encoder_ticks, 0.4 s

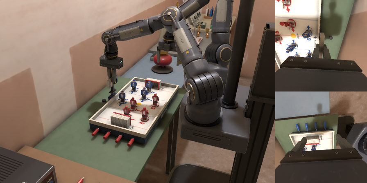R joints -39 7 -37 126 -20 51 107, 330 -228 182, 0 0 -100, -100 3 0, 103. L joints -52 70 -66 73 42 71 82, 549 37 150, 0 0 -100, 100 -3 0, 12. Torso joints 487. Base. Camera -45 1136 746, 34 -81 -47, -92 -38 0
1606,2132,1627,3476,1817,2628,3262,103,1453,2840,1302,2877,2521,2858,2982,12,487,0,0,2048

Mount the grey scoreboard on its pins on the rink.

1606,2133,1627,3476,1817,2628,3261,103,1460,2852,1311,2883,2528,2841,2983,0,487,0,0,2048
